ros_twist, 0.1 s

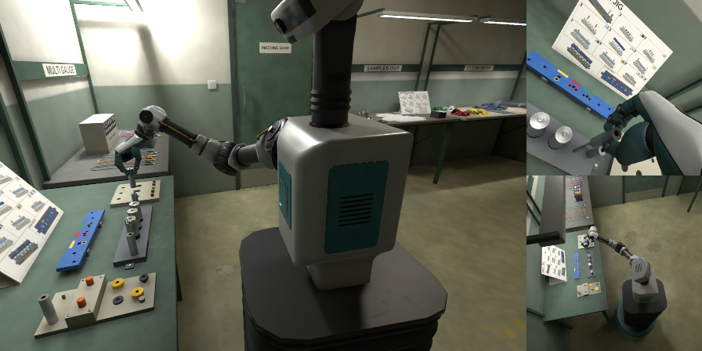R 518 -565 203, 4 0 -100, 99 13 4, 10, tips 16 33 124, 25 56 125, 6 59 125, -10 43 56, -22 42 51. Base. Camera 198 423 555, -16 -91 -38, -98 18 0

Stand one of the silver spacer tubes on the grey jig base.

twist: {linear: {x: -0.009, y: 0.011, z: -0.019}, angular: {x: -0.06, y: 0.06, z: 0.00}}
gripper: {position: 0.000}
thumb: {thumb_x: 0.000, thumb_y: 0.000, thumb_z: 0.000}
index: {index_x: 0.000, index_y: 0.000, index_z: 0.000}
middle: {middle_x: 0.000, middle_y: 0.000, middle_z: 0.000}
ring: {ring_x: 0.000, ring_y: 0.000, ring_z: 0.000}
little: {little_x: 0.000, little_y: 0.000, little_z: 0.000}
cmd_vel: {linear: {x: 0.000, y: 0.000}, angular: {z: 0.00}}
